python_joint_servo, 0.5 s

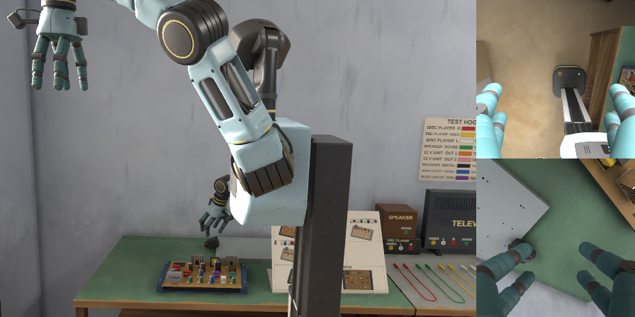R joints -50 22 50 109 43 -65 -74, 180 -603 135, 22 -26 -94, 76 65 0, 50, tips 18 -33 131, 19 33 131, -19 33 131, -19 -33 131. L joints 155 14 -140 56 -28 110 -66, 460 180 708, 0 0 -100, 0 -100 0, 112, tips 19 66 131, 19 -66 131, -19 -66 131, -19 66 131. Torso joints 835. Base. Camera 156 962 702, -5 -98 -17, -100 4 3
right.servo_j([-0.870, 0.380, 0.880, 1.896, 0.742, -1.139, -1.286])
right.gripper.move(0.050)
right.move_thumb(0.018, -0.033, 0.131)
right.move_index(0.019, 0.033, 0.131)
right.move_middle(-0.019, 0.033, 0.131)
right.move_ring(-0.019, -0.033, 0.131)
left.servo_j([2.713, 0.242, -2.439, 0.980, -0.481, 1.924, -1.144])
left.gripper.move(0.112)
left.move_thumb(0.019, 0.066, 0.131)
left.move_index(0.019, -0.066, 0.131)
left.move_middle(-0.019, -0.066, 0.131)
left.move_ring(-0.019, 0.066, 0.131)
torso.move(0.835)
base.move(0.000, 0.000, 0.000)

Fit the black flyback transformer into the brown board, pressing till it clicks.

right.servo_j([-0.807, 0.671, 0.894, 1.480, 1.078, -1.156, -1.872])
left.servo_j([2.713, 0.242, -2.440, 0.982, -0.481, 1.923, -1.144])
